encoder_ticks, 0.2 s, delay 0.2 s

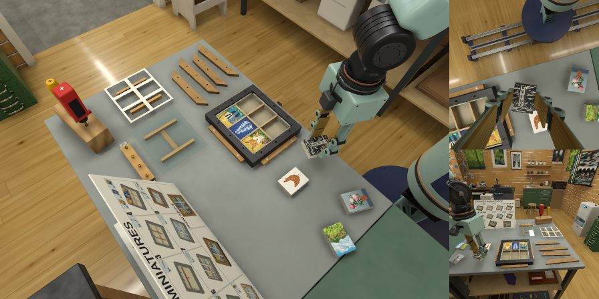R joints 38 24 125 1 31 -16, 494 -365 916, 1 0 -100, 39 92 0, 54. Torso joints 29. Base. Camera 976 -209 1583, -32 -39 -86, -78 62 1
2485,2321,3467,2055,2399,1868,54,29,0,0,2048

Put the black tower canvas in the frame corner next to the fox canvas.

2509,2333,3416,2049,2444,2305,48,29,0,0,2048
